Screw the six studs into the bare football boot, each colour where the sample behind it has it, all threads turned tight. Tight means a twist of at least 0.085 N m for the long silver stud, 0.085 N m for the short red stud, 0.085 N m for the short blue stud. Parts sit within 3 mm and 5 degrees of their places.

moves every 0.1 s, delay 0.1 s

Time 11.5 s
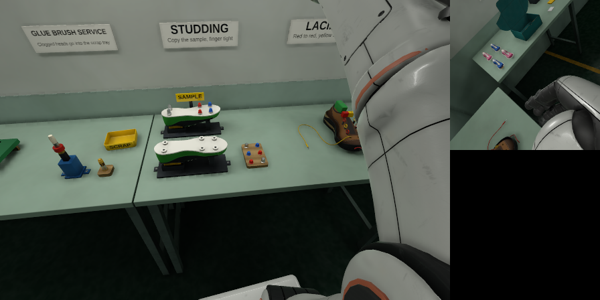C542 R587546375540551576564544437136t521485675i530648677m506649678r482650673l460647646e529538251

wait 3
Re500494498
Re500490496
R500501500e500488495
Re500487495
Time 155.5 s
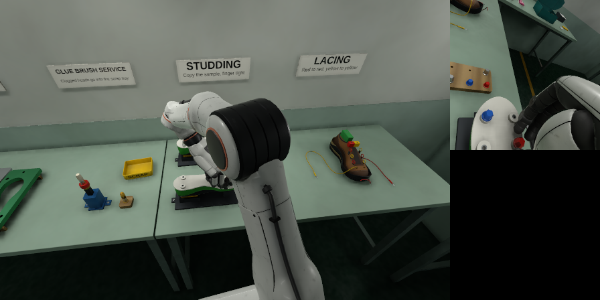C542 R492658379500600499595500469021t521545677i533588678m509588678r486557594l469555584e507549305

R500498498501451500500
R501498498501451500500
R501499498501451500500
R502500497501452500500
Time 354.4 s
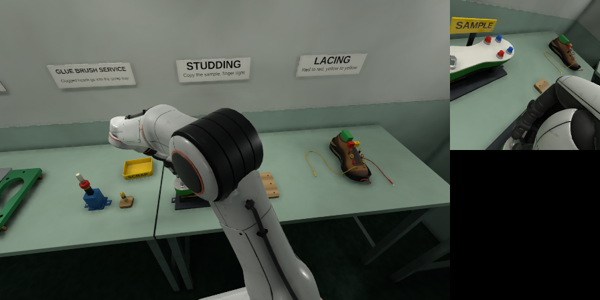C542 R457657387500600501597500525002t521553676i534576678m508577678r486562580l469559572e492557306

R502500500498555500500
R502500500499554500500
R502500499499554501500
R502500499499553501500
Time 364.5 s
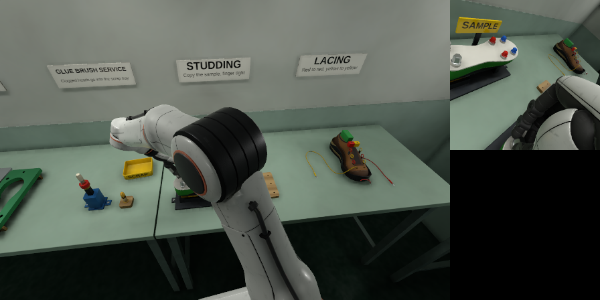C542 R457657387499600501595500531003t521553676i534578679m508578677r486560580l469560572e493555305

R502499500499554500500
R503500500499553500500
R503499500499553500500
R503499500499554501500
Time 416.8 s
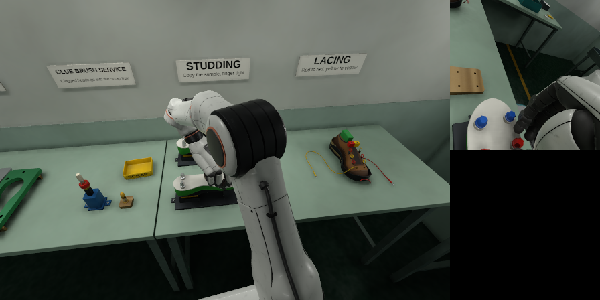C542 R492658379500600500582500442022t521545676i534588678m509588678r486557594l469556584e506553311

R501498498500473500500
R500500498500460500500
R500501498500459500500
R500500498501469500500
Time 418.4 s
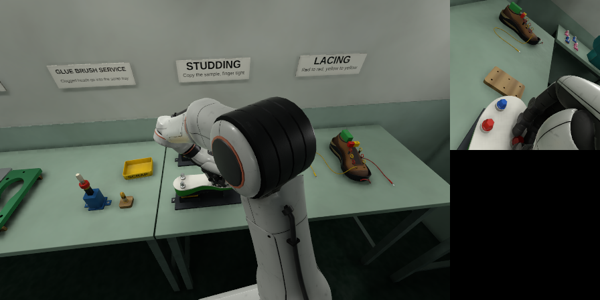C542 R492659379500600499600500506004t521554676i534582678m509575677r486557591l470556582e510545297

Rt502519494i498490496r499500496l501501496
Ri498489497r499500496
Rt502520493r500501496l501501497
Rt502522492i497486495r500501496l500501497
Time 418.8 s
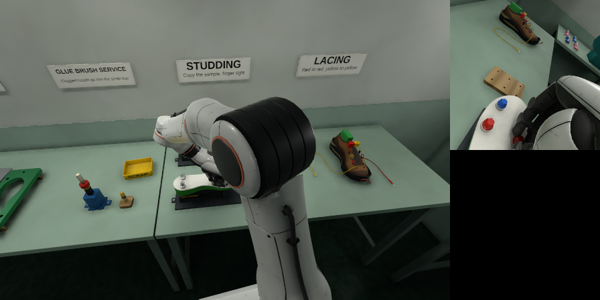C542 R492659379500600500600500506000t521555676i534583679m508571675r486557586l470557578e510545297

Rt503524491i497484494m500497499r500501496l500501497
R502499499500503500500t503526490i496483494r500501496l500501497
R502500499500510500500r500501497l500501497
R502501500500520500500r499501497
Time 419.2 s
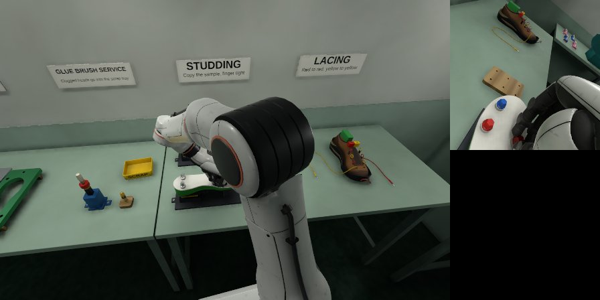C542 R492659379500600500600500499000t521555676i534582679m508570675r486559582l469559574e509546298

R502501500500531500500
R502502500500537500500t505525490r499502499
R502502500500536501500
R502501499500531501500t508524491m500494497r500502499
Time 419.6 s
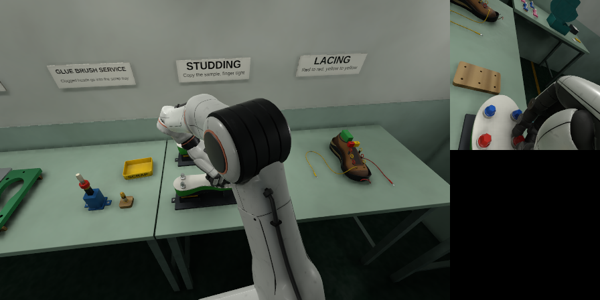C542 R492659379501600501588500452000t516557675i534580678m508571675r485560580l469559573e506552309

R502501499499525501500
R502501499499519501500t511524491
R502501499500513500500
R502501499500508500500
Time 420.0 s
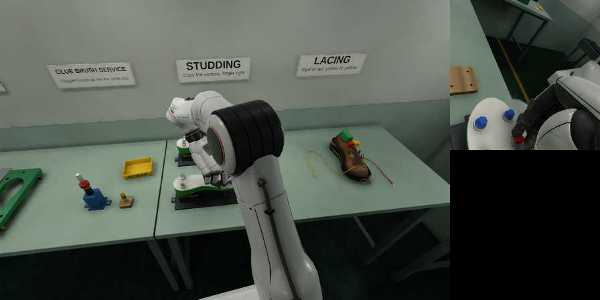C542 R492659379501600500571499430000t515557675i534579678m508572676r486561580l469559573e506555314

Rt513524491m500493496
hold
Rt514525491i496486494
hold
R502500499t508512496i498493497m500496498
R502499499t500499500i500499500m500499500
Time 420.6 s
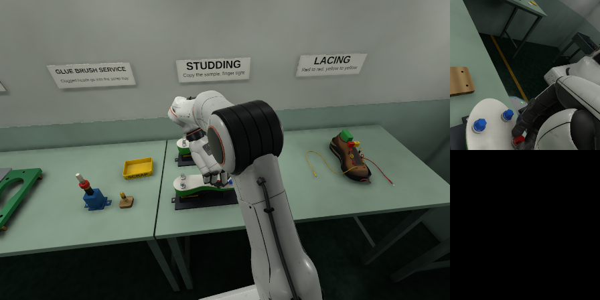C542 R492659379500600500570499428000t515557675i534580678m508572675r486561580l469559573e507555314

R502497499i500501500m500501500
R503497500t500499500i500502500m500502500
R504497501t501499500i499502500m500503500
Rt501498500i500503500m500503500
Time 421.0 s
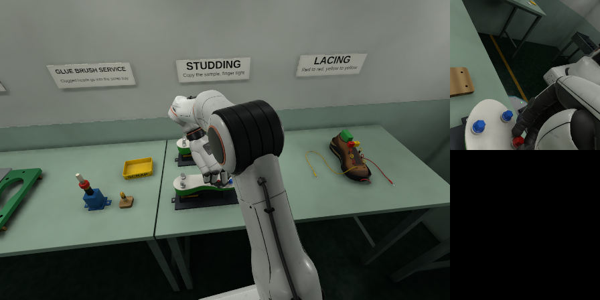C542 R492658379500600500569499428003t514553676i534582678m508574675r486561580l469559573e507555314

Rt504492500i499508500m500513501r500500504l500499502
Rt507491500i500506500m501515502r500499506l501497508
Rt509491500m501512502r500495507l500499506
Rt504497500m501503501r500497508l500499503
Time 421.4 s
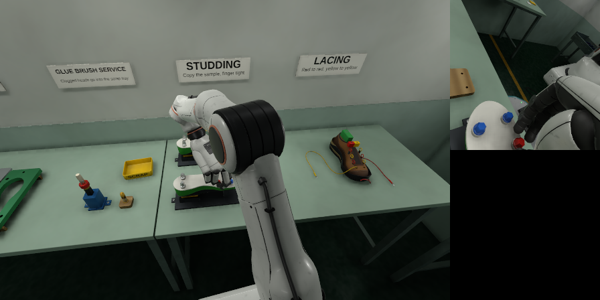C542 R492658380500600500569500427023t520544676i534588678m509589677r486559586l469557579e507555314

Rt501501501r500501505l500500502
Rr500501505l501500502
Rr500500503l501500502
R501496499m500500501l501500502
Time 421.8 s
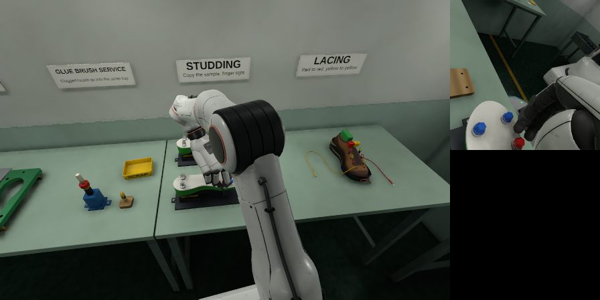C542 R492658380500600500569500427022t522545677i534588678m509588677r486558592l469557581e507555314

R501491499r500499502l500500502
R502480499500496500500l500500502
R504465500500491500500l500499502
R514455501500480500500
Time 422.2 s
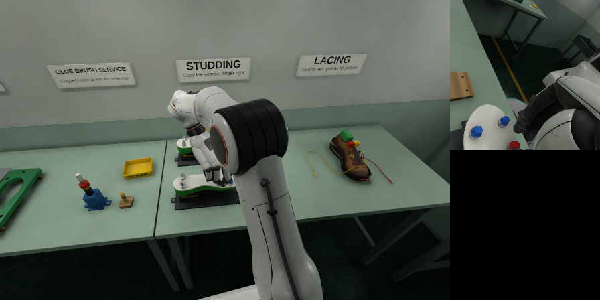C542 R493650380500600500573500432022t522545677i534588678m509588678r486557594l469556583e508552311

R528454502500467500500l501499501
R539460503500460500500t500495500i500505500m500505500
R547465505500458499500t500489500i500511500m500511500
R547473505500464498500
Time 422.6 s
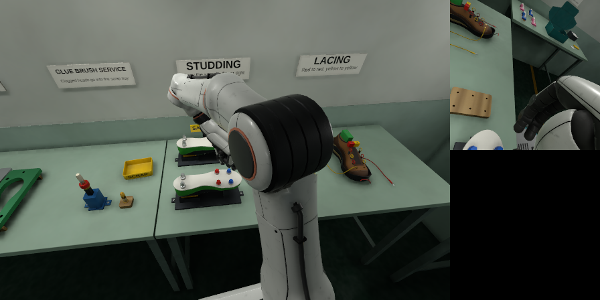C542 R508632382499600499598501481032t521540677i534593678m509593678r486557594l470556584e518542293

R540481504501475498500
R530488502501486499500
R521492501501494499500
R513496501
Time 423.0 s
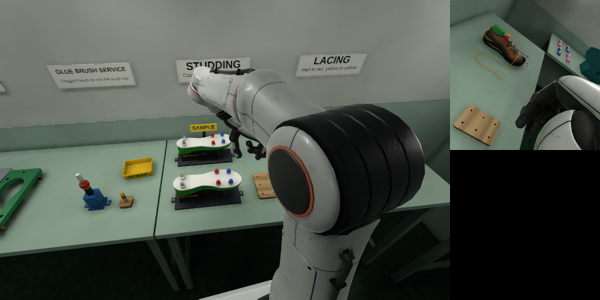C542 R521626383499600500600501507043t521534677i534599678m509599678r486557594l470556584e525538282

hold
hold
hold
hold
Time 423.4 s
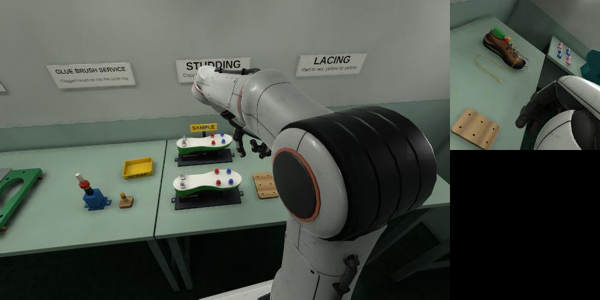C542 R523626383500600500600500507044t521534677i534599678m509599678r486557594l470556584e525538281

hold
hold
hold
hold
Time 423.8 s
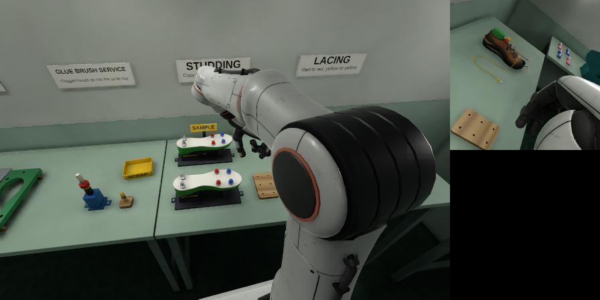C542 R523626383500600500600500507044t521534677i534599678m509599678r486557594l470556584e525538282

hold
hold
hold
hold
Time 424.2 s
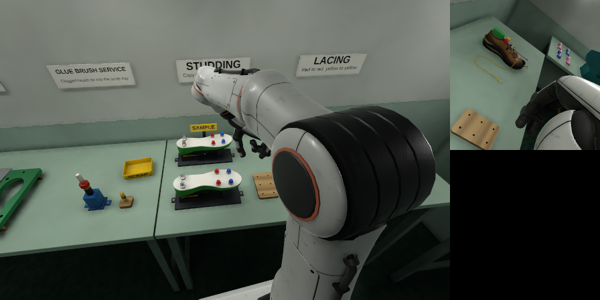C542 R523626383500600500600500507044t521534677i534599678m509599678r486557594l470556584e525538282

done
